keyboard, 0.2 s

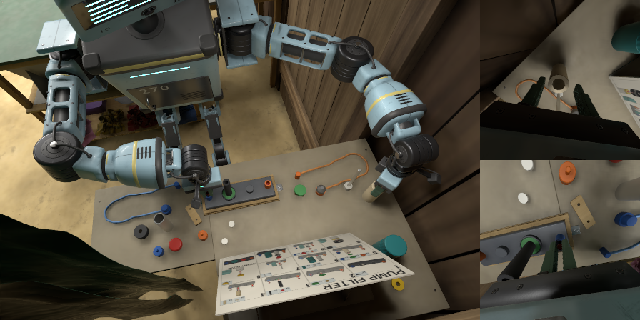R -151 811 328, 0 100 -1, -98 0 -19, 10. L 388 783 329, 1 100 0, -67 1 -74, 56. Base. Camera 889, -5 87 48, 100 6 0

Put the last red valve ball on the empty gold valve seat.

R> f3 x3
